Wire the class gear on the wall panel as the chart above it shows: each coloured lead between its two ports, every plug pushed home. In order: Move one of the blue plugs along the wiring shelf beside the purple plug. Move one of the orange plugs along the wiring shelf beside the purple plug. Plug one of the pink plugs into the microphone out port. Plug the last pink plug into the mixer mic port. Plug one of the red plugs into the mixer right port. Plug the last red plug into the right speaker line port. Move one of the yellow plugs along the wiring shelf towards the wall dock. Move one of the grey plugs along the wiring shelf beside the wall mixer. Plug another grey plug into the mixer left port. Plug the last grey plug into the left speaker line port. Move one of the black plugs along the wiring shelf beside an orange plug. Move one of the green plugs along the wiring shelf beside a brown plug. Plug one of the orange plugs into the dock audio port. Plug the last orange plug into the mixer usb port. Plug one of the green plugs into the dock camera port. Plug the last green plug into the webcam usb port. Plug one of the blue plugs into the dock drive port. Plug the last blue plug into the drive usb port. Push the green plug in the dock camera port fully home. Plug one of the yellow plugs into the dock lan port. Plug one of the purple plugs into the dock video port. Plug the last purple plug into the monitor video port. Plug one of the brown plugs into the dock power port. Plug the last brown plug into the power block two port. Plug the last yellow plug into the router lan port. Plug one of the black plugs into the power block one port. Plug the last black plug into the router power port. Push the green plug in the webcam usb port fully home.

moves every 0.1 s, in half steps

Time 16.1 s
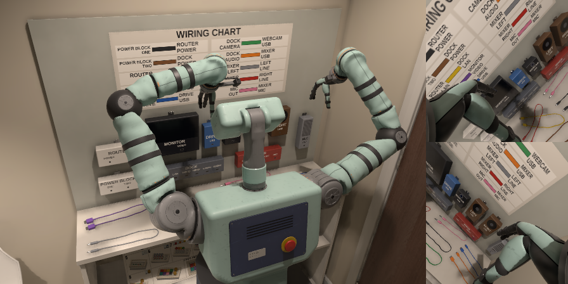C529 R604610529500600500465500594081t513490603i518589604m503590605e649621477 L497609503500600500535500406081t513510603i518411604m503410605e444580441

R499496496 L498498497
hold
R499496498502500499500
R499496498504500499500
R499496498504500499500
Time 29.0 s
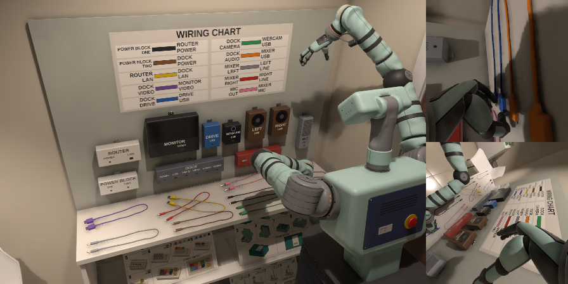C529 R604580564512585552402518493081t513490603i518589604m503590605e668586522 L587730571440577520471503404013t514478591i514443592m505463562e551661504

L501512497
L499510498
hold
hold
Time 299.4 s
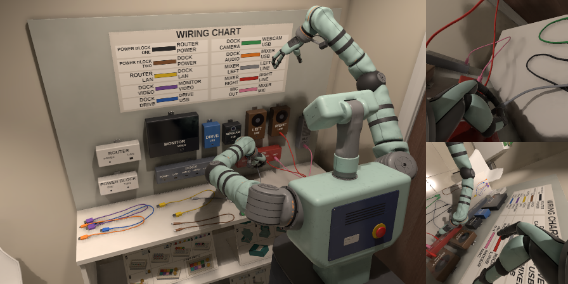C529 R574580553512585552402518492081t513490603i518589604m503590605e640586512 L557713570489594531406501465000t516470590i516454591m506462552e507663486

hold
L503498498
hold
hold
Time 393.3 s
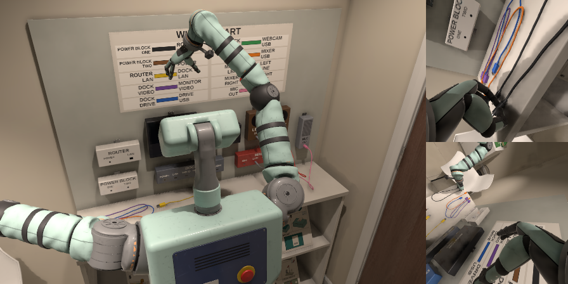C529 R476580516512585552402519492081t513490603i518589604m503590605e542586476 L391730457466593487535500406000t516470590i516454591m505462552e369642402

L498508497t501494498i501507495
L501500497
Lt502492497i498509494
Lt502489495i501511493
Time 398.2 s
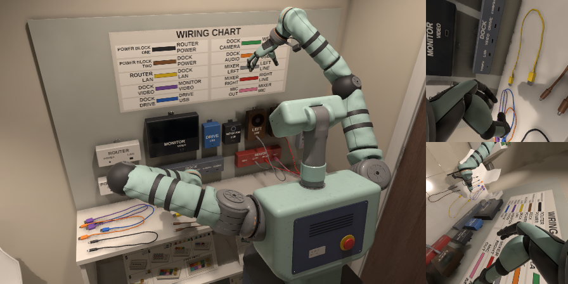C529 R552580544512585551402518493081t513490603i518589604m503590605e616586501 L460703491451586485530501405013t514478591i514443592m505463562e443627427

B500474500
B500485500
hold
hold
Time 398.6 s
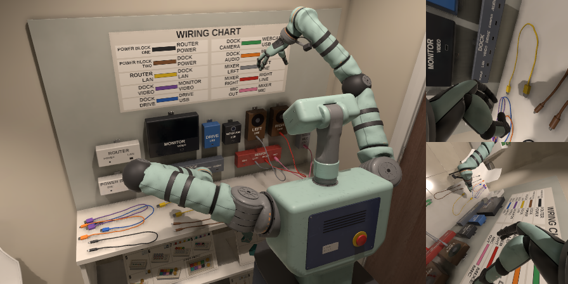C529 R559580546512585551402518493081t513490603i518589604m503590605e623586504 L467703494451586485530501405013t514478591i514443592m505463562e450627429

hold
hold
hold
L550492512499498503500
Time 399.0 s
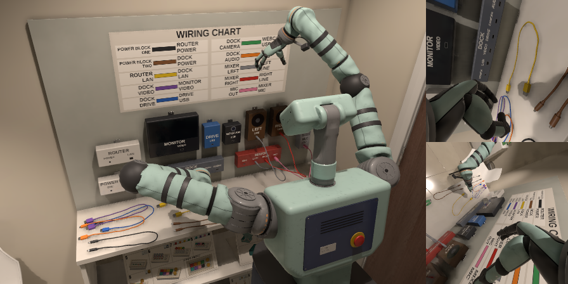C529 R557580546513585552402519493081t513490603i518589604m503590605e623586504 L465703493452586485530501405013t514478591i514443592m505463562e450627429

L589492524499498506500
L601492527497498507500
L601492527496496505500e558494616
L600492526497496507500e574488614
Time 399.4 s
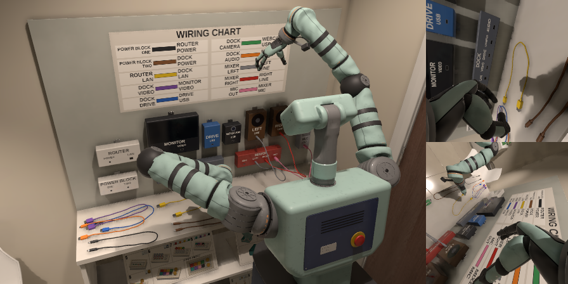C529 R557580546513585552402519493081t513490603i518589604m503590605e623586504 L483702498449585483532500405013t514478591i514443592m505463562e459628452

L602490525497496507500
L602494525498496504500
L602500525498496504500
L598510522498494504500
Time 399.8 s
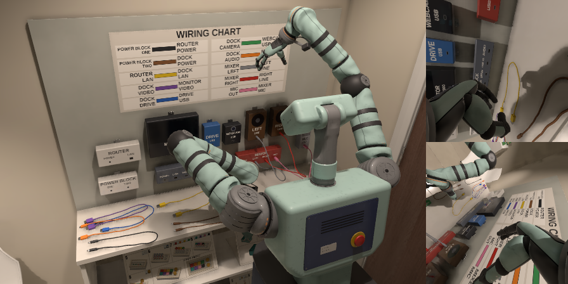C529 R558580546512585552402519493081t513490603i518589604m503590605e622586504 L508702504446581480535500406013t514478591i514443592m505463562e480625474

L596522519498492504500
L592534514498492504500
L588542512498490504500e599540541
L577540510499490503500e585542529
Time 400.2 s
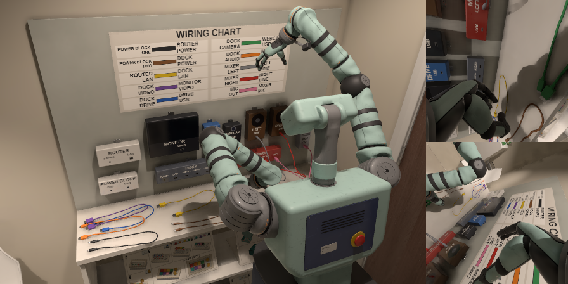C529 R558580546512585552402518493081t513490603i518589604m503590605e623586504 L526708508444579475541500409013t514478591i514443592m505463562e505629486

L565534506501494502500e569540518
L549526505500496500500
L537518504500496500500
L527514501500496500500
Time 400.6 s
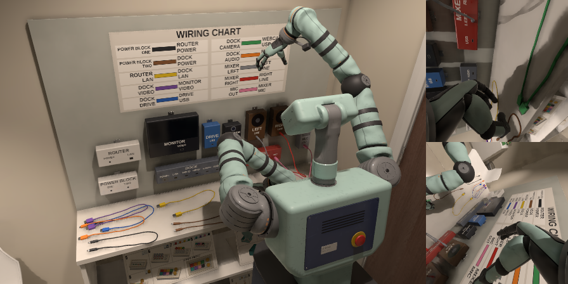C529 R558580546512585552402518493081t513490603i518589604m503590605e623586504 L540716510444578471546500411013t514478591i514443592m505463562e518636489

L520510501
L510504500
hold
hold
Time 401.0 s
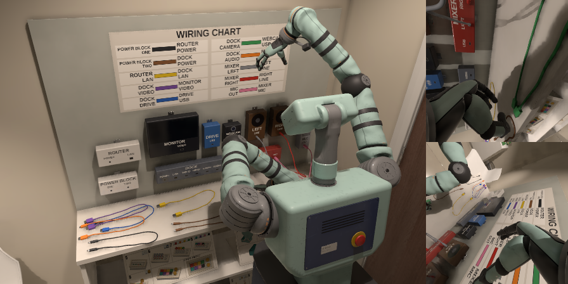C529 R558580546512585552402518493081t513490603i518589604m503590605e623586504 L543718510444577470547500412013t514478591i514443592m505463562e521637489

hold
hold
L498496497
L496498498
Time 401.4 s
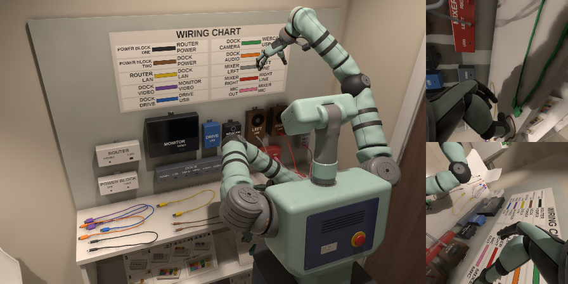C529 R558580546512585552402518493081t513490603i518589604m503590605e623586504 L543718510444578470547500412013t514478591i514443592m505463562e521637489

L496498498
hold
hold
L505512497495488496500
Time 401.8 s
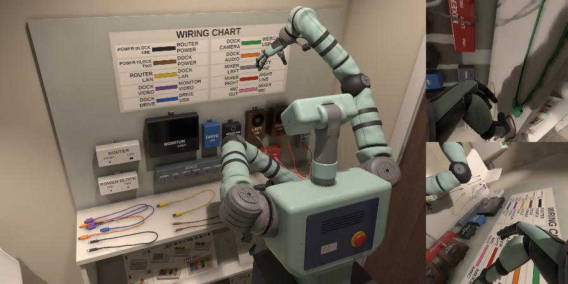C529 R558580546512585552402518493081t513490603i518589604m503590605e623586504 L543718510445578469548499412013t514478591i514443592m505463562e521637489

L512528496487478492500
L513532498487478492500
L512530496490480492500
L507524495494488495500
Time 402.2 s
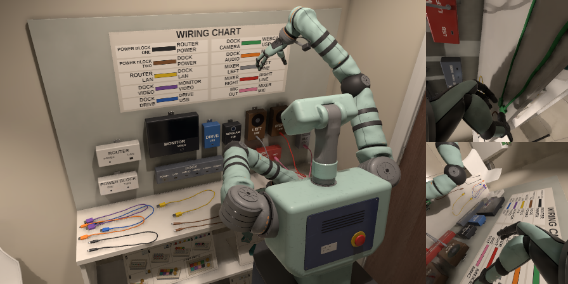C529 R558580546512585552402518493081t513490603i518589604m503590605e623586504 L546726509456577454562489422013t514478591i514443592m505463562e523644489

L502520496498496497500
L499516498e494526499
L498512497
L492504496
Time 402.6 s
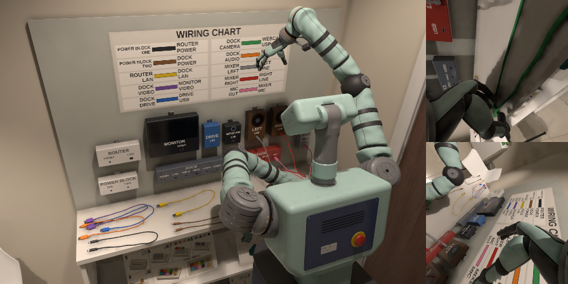C529 R558580546512585552402518493081t513490603i518589604m503590605e623586504 L546729509457577453562488422013t514478591i514443592m505463562e523649489

L487500495
L482498495
L482496498
L481496504
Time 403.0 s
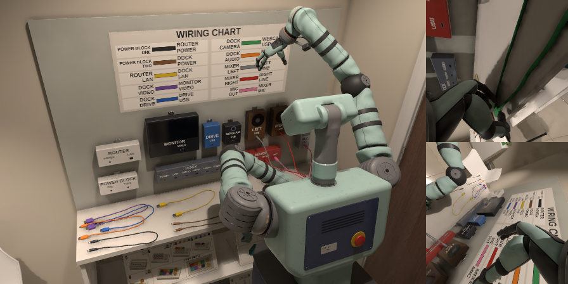C529 R558580546512585552402518493081t513490603i518589604m503590605e623586504 L542729509457577453562488422013t514478591i514443591m505463562e520648489

L482496510
L485498513
L486498515
L486496515
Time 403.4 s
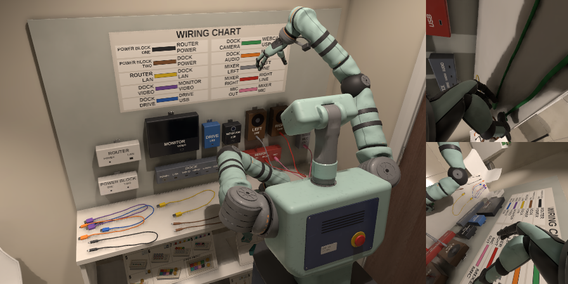C529 R558580546512585552402518493081t513490603i518589604m503590605e623586504 L539730512457577453562488422013t514478591i514443591m505463562e517649489

L487496516
L489498515
L489496512
L493488505
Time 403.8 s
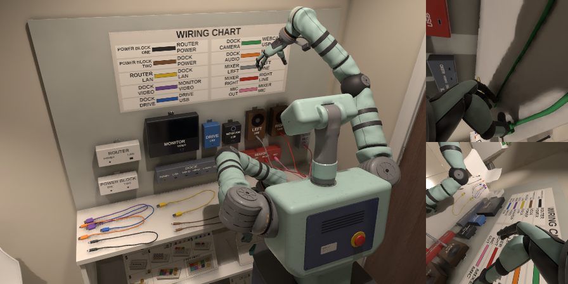C529 R558580546512585552402518493081t513490603i518589604m503590605e623586504 L536729516457577453562488423013t514478591i514443591m505463562e516649489

L499482496
L504478488503506501500
L505476482507514503500
L502482479508522504500e490488500
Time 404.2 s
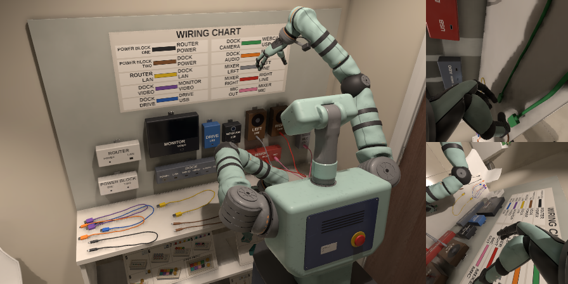C529 R558580546512585552402518493081t513490603i518589604m503590605e623586504 L537725514452578459556491418013t514478591i514443591m505463562e515645489

L501488477508526504500e486494497
L499492477511528505500e489494498
L499492477511530505500
L499492477511530505500
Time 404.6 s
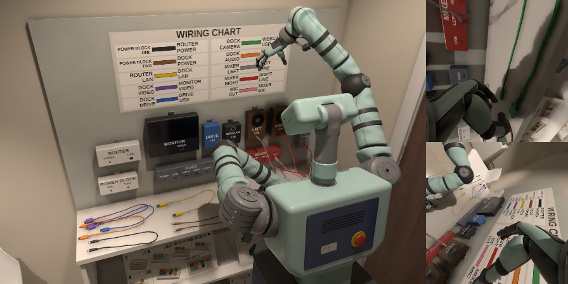C529 R558580546512585552402518493081t513490603i518589604m503590605e623586504 L536724510443579475539499408013t514478591i514443591m505463562e512642489

L500492478509526503500
L500496486505514504500
L499498496501504502500
hold
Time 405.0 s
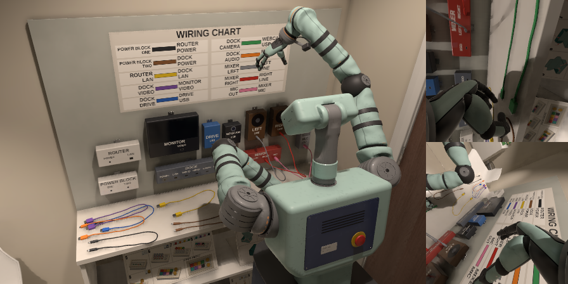C529 R558580546512585552402518493081t513490603i518589604m503590605e623586504 L536723508439578486527504404013t514478591i514443591m505463562e512641488

L501496497
L501498497
L499514498501502502500
L496530498501504502500
L498530497
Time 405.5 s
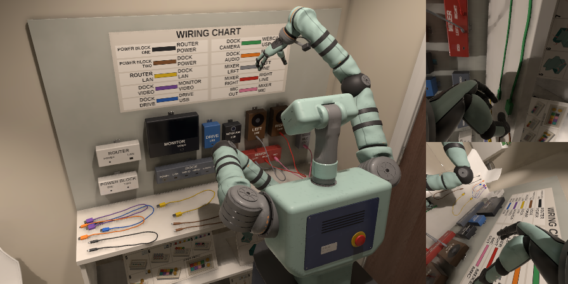C529 R558580546512585552402518493081t513490603i518589604m503590605e623586504 L536727508439578487526504403013t514478591i514443591m505463562e512644489

L499522498
L501516497
L501512497
hold
